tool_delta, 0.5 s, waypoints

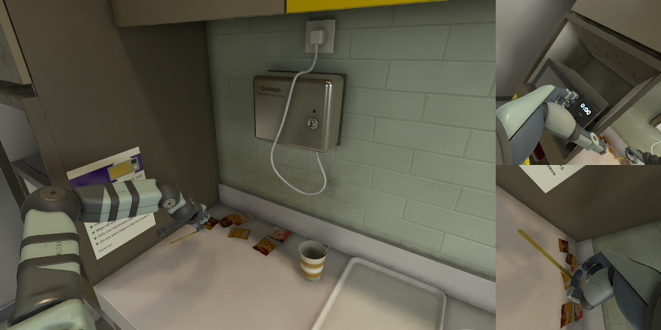R -164 562 730, 28 95 15, -15 -11 98, 0, tips 15 30 91, 16 45 92, 6 37 54, -9 35 49. L -720 360 501, 91 0 42, 42 -4 -91, 81, tips 13 10 103, 18 -89 104, 3 -89 105, -11 -90 102. Camera 707, -2 43 90, 100 4 0

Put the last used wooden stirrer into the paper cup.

R377475476487469482500t501505498i501496498m500500500r500500500 L500500501500500500500
